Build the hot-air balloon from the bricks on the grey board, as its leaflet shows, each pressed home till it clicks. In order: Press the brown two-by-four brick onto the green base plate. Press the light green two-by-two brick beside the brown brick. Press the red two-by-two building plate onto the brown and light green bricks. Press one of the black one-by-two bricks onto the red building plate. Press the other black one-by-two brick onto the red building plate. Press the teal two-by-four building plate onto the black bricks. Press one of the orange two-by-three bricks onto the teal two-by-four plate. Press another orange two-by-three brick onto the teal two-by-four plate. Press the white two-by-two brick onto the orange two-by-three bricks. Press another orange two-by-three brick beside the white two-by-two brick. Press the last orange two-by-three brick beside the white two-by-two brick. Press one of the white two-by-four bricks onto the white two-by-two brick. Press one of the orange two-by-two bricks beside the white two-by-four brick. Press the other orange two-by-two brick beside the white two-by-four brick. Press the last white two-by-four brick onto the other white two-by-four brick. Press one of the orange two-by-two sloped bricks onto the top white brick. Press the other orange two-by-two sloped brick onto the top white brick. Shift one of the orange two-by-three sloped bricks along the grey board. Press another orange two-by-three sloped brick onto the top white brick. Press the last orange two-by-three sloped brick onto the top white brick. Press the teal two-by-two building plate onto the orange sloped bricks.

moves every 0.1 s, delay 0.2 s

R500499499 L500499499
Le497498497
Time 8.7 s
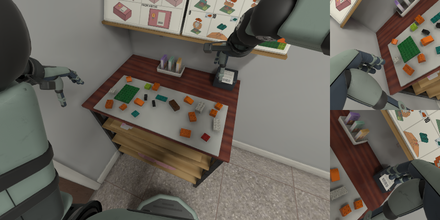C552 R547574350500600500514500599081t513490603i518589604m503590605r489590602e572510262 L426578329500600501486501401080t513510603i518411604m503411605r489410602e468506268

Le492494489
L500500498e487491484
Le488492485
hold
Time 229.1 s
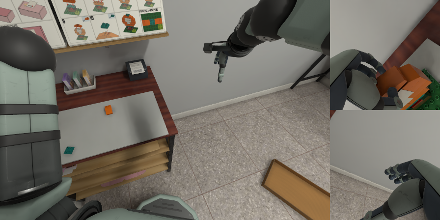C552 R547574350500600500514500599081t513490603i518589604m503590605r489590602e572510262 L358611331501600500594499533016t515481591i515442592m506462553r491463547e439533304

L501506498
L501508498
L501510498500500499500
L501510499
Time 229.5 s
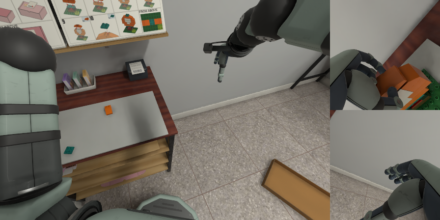C552 R547574350500600500514500599081t513490603i518589604m503590605r489590602e572510263 L358612332500600500594500533016t515481590i515441592m506462553r491463547e439533304

L501511499
L501511499
L501512499
hold
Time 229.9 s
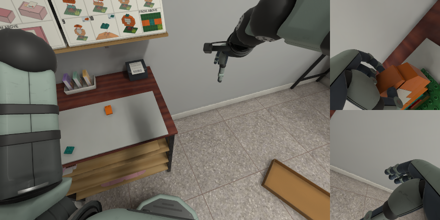C552 R547574350500600500514500599081t513490603i518589604m503590605r489590602e572510263 L358613332500600501595500533016t515481590i515441592m506462553r491463547e438534305

L501510499t501488497i501514493
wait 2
L501504498t501491498i502511496
L501500499t501497499i501504499
L501499500t500501500i500500501
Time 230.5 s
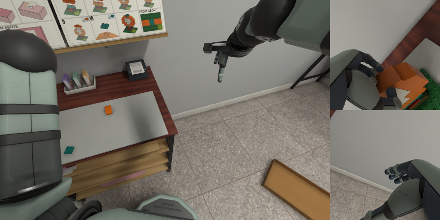C552 R547574350500600500514500599081t513490603i518589604m503590605r489590602e572510263 L358614332500600501595499532016t514480589i514441591m506462553r491463547e438534305

L501498500i500499500
L501497499t500502500i500499500
L501494499i500499500
L501483499t500504500i500497499
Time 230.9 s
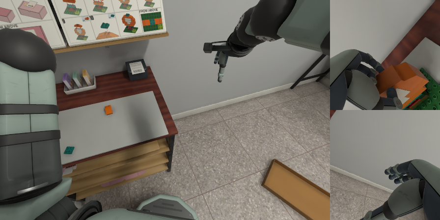C552 R547574350500600500514500599081t513490603i518589604m503590605r489590602e572510262 L358613332501600500595499533018t514481590i514439592m506462553r491463547e439533304

L504472500t499506500i499493499m500501503r500501502
L515464505m500500505r500502505
L526466510t499504501i499496500m500500505r501502505e523490494
L537486515m500500505r501502505
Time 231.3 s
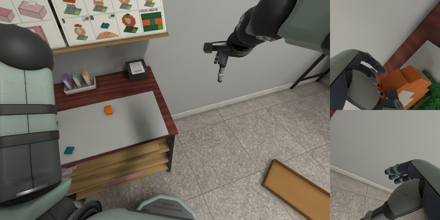C552 R547574350500600500514500599081t513490603i518589604m503590605r489590602e573510262 L360605332501600500595499533024t513486590i514434591m506463554r491464548e442529301

L544509518500499500500m500500505r500501504
L546522519m500501504
L545526518
L544528517r500500501
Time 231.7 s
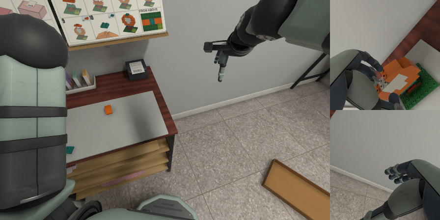C552 R547573350500600500514500599081t513490603i518589604m503590605r489590602e572510262 L375602339501600500594499533028t512489591i513432591m506463561r492466554e453529302

L544527518500500500500
L544527518
L544527518
L544528518
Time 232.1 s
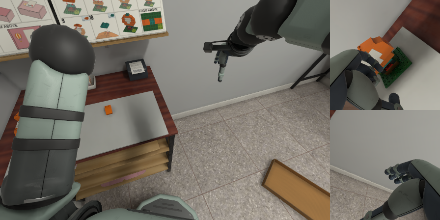C552 R547573350500600500514500599081t513490603i518589604m503590605r489590602e572510262 L394614348501600500594499534028t512489591i513432591m506464562r491466555e461534304

L544527517500499500500
L544527517
L542526517
L534522514
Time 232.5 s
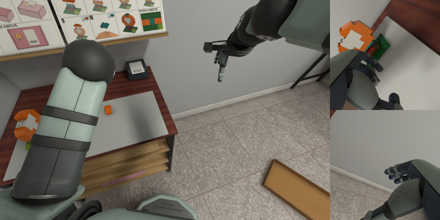C552 R547573350500600500514500599081t513490603i518589604m503590605r489590602e572510262 L413625356501600500594499534028t512489591i513432591m506464562r491466556e467542307

L525515510
L513507505
L504502500
hold
